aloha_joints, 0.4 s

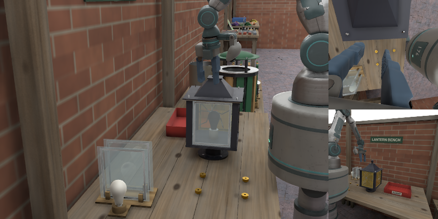R joints -1 13 130 -13 43 -67, 395 -31 380, -9 -16 -98, -98 20 6, 47. Torso joints 327. Base. Camera 81 1335 684, 34 -89 -29, -93 -36 -1
[-0.024, 0.221, 2.274, -0.234, 0.753, -1.171, 0.52, 0.327, 0.000, 0.000, 0.000]

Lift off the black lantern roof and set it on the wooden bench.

[0.277, 0.113, 2.164, -0.057, 0.883, -1.280, 0.52, 0.327, 0.000, 0.000, 0.000]
